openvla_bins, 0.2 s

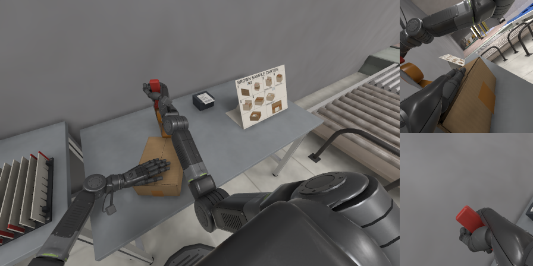R -226 -185 642, -92 -34 19, 39 -81 44, 0, tips 27 51 114, 21 44 91, 6 33 76, -8 26 73, -20 26 72. L -204 217 697, 38 44 81, -76 65 0, 29, tips 53 -105 75, 26 -143 96, 4 -154 102, -18 -145 97, -40 -123 85. Base. Head -32 46. Camera 700, 0 -69 -72

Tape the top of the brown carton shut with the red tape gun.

128 147 107 155 129 129 0 128 128 128 128 128 128 128 128 128 128 128 128 128 128 128 128 128 128 128 128 128 67 129 128 127 128 129 129 128 128 128 128 128 128 128 128 128 128 128 128 128 128
